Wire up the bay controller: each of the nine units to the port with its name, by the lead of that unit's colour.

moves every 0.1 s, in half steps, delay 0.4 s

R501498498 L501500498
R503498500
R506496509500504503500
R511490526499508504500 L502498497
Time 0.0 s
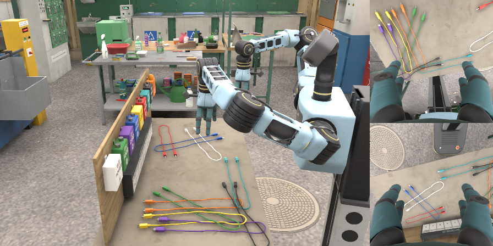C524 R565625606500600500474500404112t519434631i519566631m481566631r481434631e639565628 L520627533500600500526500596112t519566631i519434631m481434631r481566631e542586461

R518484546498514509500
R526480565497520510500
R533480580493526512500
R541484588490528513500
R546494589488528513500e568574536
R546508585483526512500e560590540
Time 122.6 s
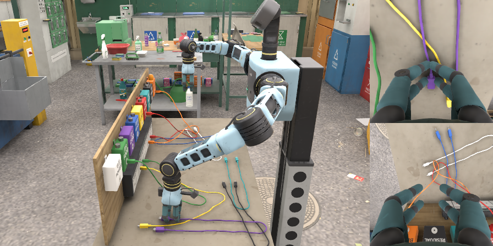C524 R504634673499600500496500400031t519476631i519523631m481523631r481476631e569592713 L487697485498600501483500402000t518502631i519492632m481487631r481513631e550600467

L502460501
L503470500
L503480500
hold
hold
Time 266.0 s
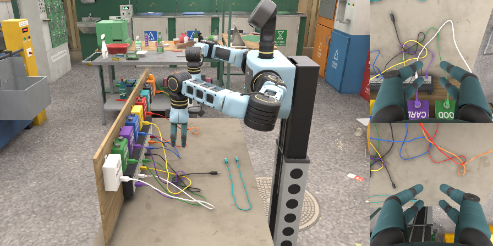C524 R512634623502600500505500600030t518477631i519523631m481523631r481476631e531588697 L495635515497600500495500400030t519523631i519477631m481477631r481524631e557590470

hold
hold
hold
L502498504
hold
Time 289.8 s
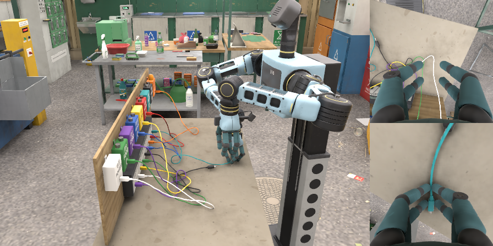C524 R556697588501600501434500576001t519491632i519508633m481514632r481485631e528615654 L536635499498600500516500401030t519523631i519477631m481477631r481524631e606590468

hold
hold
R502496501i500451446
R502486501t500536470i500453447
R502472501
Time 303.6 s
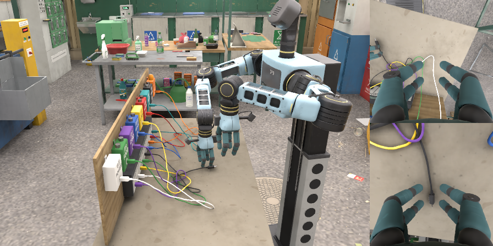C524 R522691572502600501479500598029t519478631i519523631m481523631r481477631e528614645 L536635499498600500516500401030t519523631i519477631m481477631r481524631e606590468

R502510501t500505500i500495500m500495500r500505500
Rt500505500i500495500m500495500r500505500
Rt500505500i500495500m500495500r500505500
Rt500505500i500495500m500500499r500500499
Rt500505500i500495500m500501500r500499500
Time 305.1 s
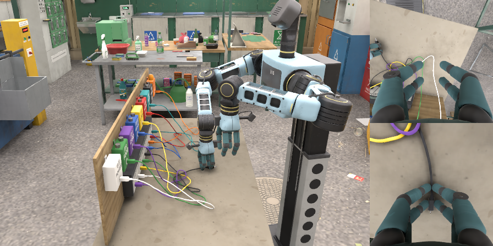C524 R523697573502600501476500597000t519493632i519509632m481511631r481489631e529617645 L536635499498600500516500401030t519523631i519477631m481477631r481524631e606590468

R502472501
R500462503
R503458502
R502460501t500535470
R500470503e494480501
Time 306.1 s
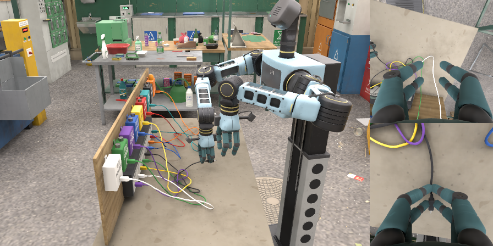C524 R523688573502600501477500597000t518496630i519507631m481511630r481489631e527612646 L536635499498600500516500401030t519523631i519477631m481477631r481524631e606590468

R500496503500506500500
R498492506498514499500
R496482512498534499500
R494472521500554500500
R492462527500574500500
R492454531500590500500
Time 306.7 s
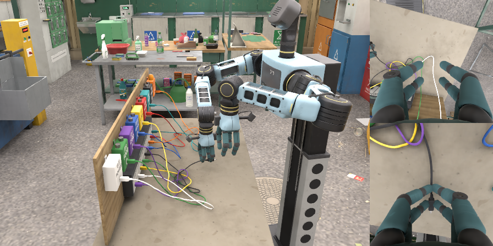C524 R523687573502600501480500598000t518496630i519507632m481511630r481489631e527611647 L536635499498600500516500401030t519523631i519477631m481477631r481524631e606590468

R492450534500600497500
R495448534500604497500
R498450533500604497500
R499450532500604500500
R500448530500604500500
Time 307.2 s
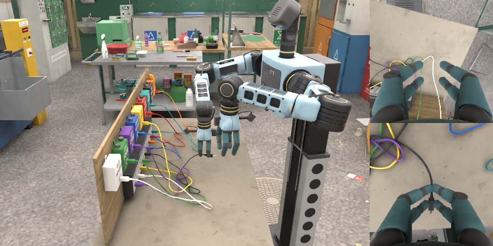C524 R521679578502600499534500594000t518496630i519507632m481511630r481489631e526609654 L536635499498600500516500401030t519523631i519477631m481477631r481524631e606590468

R502448527500606500500
R504448525498606499500
R505450524498606499500
R504450525498604499500e502476524
R501450528498604499500e503478522
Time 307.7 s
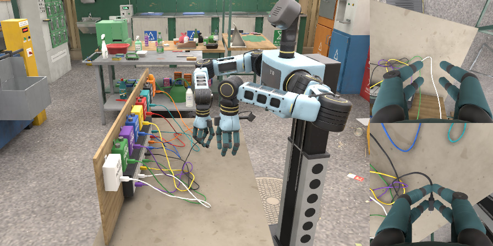C524 R520668585501600496590501543000t518496630i519507632m481511630r481489631e527605663 L536635499498600500516500401030t519523631i519477631m481477631r481524631e606590468

R494452541500604500500e506476535
R488454556500606500500
R478456576500606500500
R469458592500604500500
R463458600500604500500
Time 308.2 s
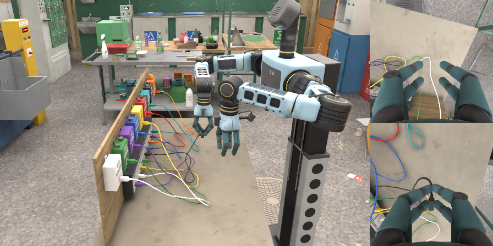C524 R520658589498600495596500473000t517496630i519507632m481511630r481489631e528601670 L536635499498600500516500401030t519523631i519477631m481477631r481524631e606590468

R460460603500602500500
R459464602500594500500
R459468602500580500500
R457476600502558501500
R458484603502536501500
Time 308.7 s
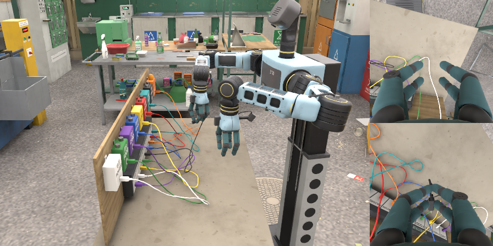C524 R514649607495600497549500413000t517496630i519507632m481511630r481489631e533597685 L536635499498600500516500401030t519523631i519477631m481477631r481524631e606590468

R458494603502518501500
R459498604
R460498603
R460498600
R466500589
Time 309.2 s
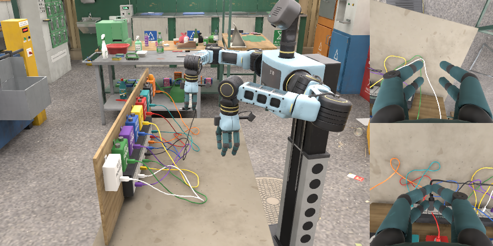C524 R504643629494600500503500400000t517496630i519507632m481511630r481489631e543596698 L536635499498600500516500401030t519523631i519477631m481477631r481524631e606590468

R472500574
R482500551
R489498532
hold
hold
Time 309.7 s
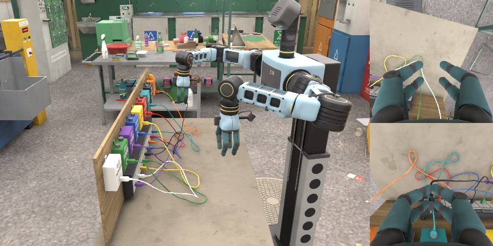C524 R495643649494600500501500400000t517496630i519507632m481511630r481489631e551596706 L536635499498600500516500401030t519523631i519477631m481477631r481524631e606590468

hold
hold
hold
hold
hold
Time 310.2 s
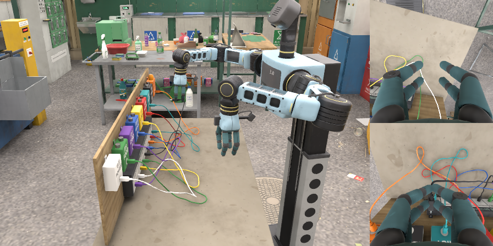C524 R493643655494600500501500400000t517496630i519507632m481511630r481489631e552596707 L536635499498600500516500401030t519523631i519477631m481477631r481524631e606590468

R504500501
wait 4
R499498504
R492498511
R481500526500500497500e496494499
R470502540
R456504555
R448504563500502497500
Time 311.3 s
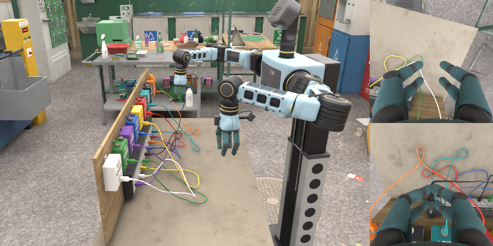C524 R492644655494600500501500400000t517496630i519507632m481511630r481489631e552596707 L536635499498600500516500401030t519523631i519477631m481477631r481524631e606590468

R442506561
R442506554501500498500
R447506538
R456506525
R470504513
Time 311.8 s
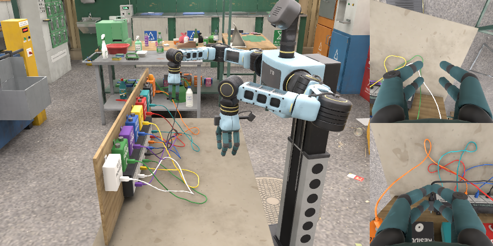C524 R482645666496600499500499400000t517496630i519507632m481511630r481489631e550596706 L536635499498600500516500401030t519523631i519477631m481477631r481524631e606590468

R484502508
hold
hold
hold
hold
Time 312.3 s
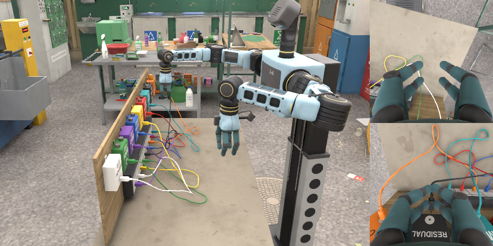C524 R473646671497600500501500400000t517496630i519507632m481511630r481489631e546596701 L535635499498600500516500401030t519523631i519477631m481477631r481524631e606590468

R492498501500502503500
R480498503501502506500
R478498503
R480498503499500504500
R486498502
R490500503
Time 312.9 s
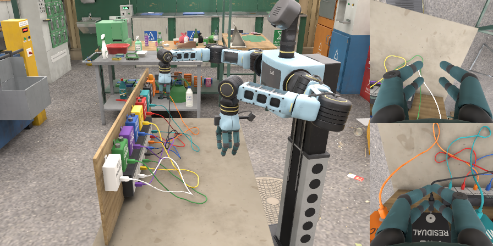C524 R471646672495600500500500400000t517496630i519507632m481511630r481489631e545596701 L536635499498600499516500401030t519523631i519477631m481477631r481524631e606590468

R493500502
R493500502
R492498501
R489498502
R488498503
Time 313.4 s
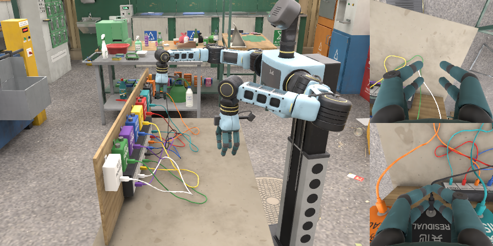C524 R468646672494600500500500400000t517496630i519507632m481511630r481489631e543596699 L536635499498600500516500401030t519523631i519477631m481477631r481524631e606590468

R488500503
R488500503
R486500502
R483500502
R482500504
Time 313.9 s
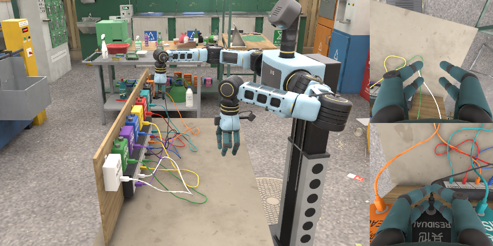C524 R466646672494600500500500400000t517496630i519507632m481511630r481489631e542596697 L536635499498600500516500401030t519523631i519477631m481477631r481524631e606590468

R485500504
hold
R493498502
R498498503
hold
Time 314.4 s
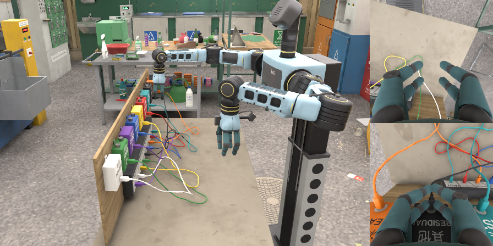C524 R465646672494600500500500400000t517496630i519507632m481511630r481489631e540597695 L536635499497600500516500401030t519523631i519477631m481477631r481524631e606590468

hold
hold
R503496502
R507496500
R509498502
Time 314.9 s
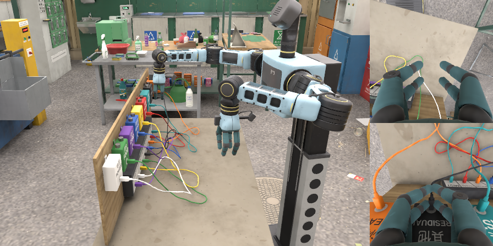C524 R465646672494600500500500400000t517496630i519507632m481511630r481489631e540596696 L536635499498600500516500401030t519523631i519477631m481477631r481524631e606590468

hold
hold
R507496500
hold
hold
Rt502532474i500454453m500455458r500545458
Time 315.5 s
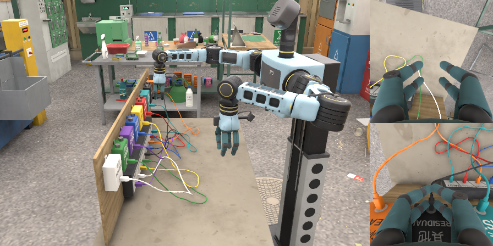C524 R465646672493600500500500400000t517496630i519507632m481511630r481489631e542596697 L535635499498600499517500401030t519523631i519477631m481477631r481524631e606590468

Rt501514489i500472478m500472481r500528481
Rt501490500i500503497m500500498r500500498
Rt501481501i500515499m500512500r500488500
Rt501479503i500517500m500513501r500487501
Rt501485502i500516501m500513501r500488501
Rt501496500i500506500m500505500r500495500
Ri500501500m500501500r500499500
Rt500502500r500501500
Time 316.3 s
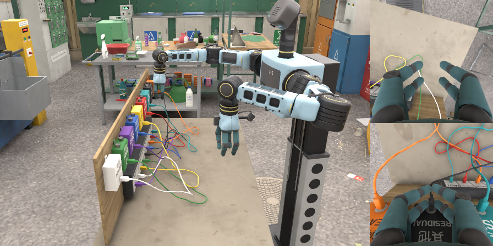C524 R465646672494600500500500400014t518484630i519514630m481517630r481483630e542596697 L535635499498600499516500401030t519523631i519477631m481477631r481524631e606590468

Ri500499500m500499500
R504496501
R507494500
R512486501
R520474500
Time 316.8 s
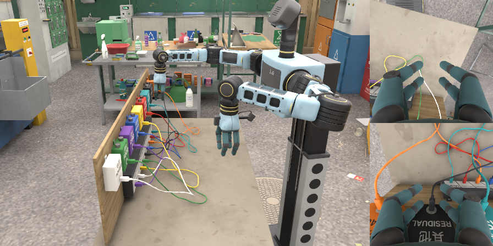C524 R465646672494600500500500400031t519476631i519524631m481524631r481476631e542596697 L535635499498600500516500401030t519523631i519477631m481477631r481524631e606590468

R537460498
R559448492500496500500
R584448485500494497500
R606458475501488496500
R624472465499486494500
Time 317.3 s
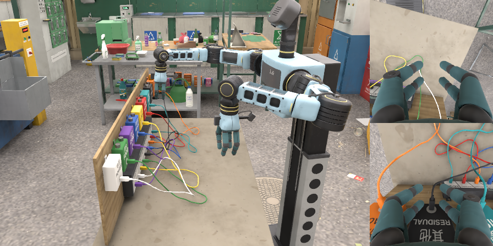C524 R467643672493600500500500400031t519477631i519524631m481524631r481477631e544595699 L535635499498600500516500401030t519523631i519477631m481477631r481524631e606590468

R636486459500482493500
R630494460500482493500
R614498465500484493500
R585500474499488494500
R556502482
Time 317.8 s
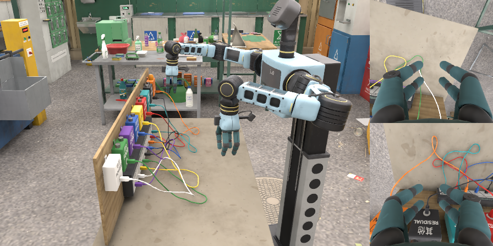C524 R487635667494600500507500400031t519477631i519524631m481524631r481477631e555594709 L536635499498600500516500401030t519523631i519477631m481477631r481524631e606590468

R530502490498496496500
R515500496
hold
hold
hold
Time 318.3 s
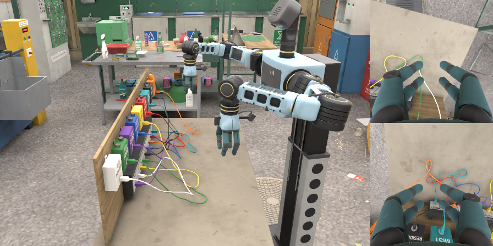C524 R507634661497600500516501401031t519477631i519524631m481524631r481477631e563594714 L536635499498600500516500401030t519523631i519477631m481477631r481524631e606590468

hold
hold
hold
hold
hold
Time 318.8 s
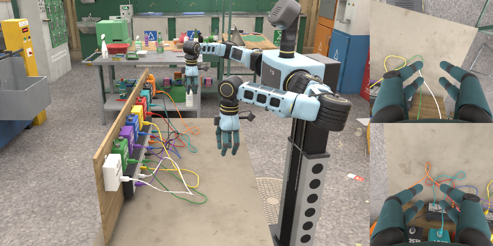C524 R508634661498600500516500401031t519477631i519524631m481524631r481477631e563594714 L536635499498600499516500401030t519523631i519477631m481477631r481524631e606590468

hold
hold
hold
hold
hold
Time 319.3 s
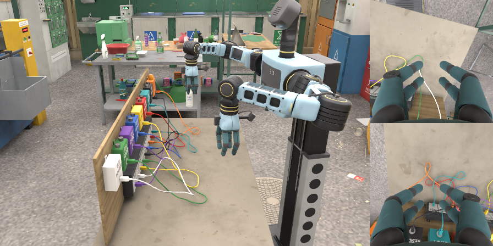C524 R508634661498600500516500401031t519477631i519524631m481524631r481477631e563594714 L536635499498600499516500401030t519523631i519477631m481477631r481524631e606590468

done
